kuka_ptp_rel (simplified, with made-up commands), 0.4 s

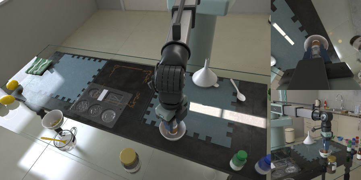R joints -18 89 170 170 0 -89 -61, 851 255 73, 0 0 -100, 98 -19 0, 31. Camera 1136 413 628, -47 -48 -74, -55 82 -18

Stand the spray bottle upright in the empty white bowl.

PTP_REL {A1 -0.03, A2 -0.73, A3 0.1, A4 0.1, A5 0.00, A6 0.71, A7 0.02}
GRIP(43.6)
